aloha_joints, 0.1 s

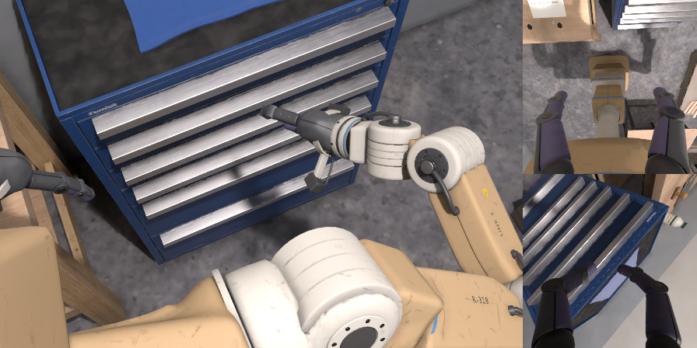R joints -30 44 32 123 -55 -12 28, 358 -385 1019, 72 36 -60, 29 63 72, 30, tips 0 -28 145, 0 19 144. L joints 126 -12 -97 93 -73 34 -72, 283 -22 1182, 0 0 -100, 0 -100 0, 126, tips 0 75 146, 0 -74 147. Torso joints 637. Camera -57 -198 1868, 37 -14 -92, -40 -92 -2
[2.194, -0.213, -1.687, 1.621, -1.271, 0.590, -1.253, 1.00, 0.000, 0.075, 0.146, 0.000, -0.074, 0.147, -0.519, 0.763, 0.552, 2.139, -0.952, -0.211, 0.487, 0.24, 0.000, -0.028, 0.145, 0.000, 0.019, 0.144, 0.637]

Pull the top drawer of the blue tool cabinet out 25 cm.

[2.192, -0.214, -1.689, 1.620, -1.270, 0.588, -1.253, 1.00, 0.000, 0.075, 0.146, 0.000, -0.074, 0.147, -0.491, 0.579, 0.497, 2.025, -0.810, -0.173, 0.301, 0.34, 0.000, -0.031, 0.146, 0.000, 0.030, 0.147, 0.637]
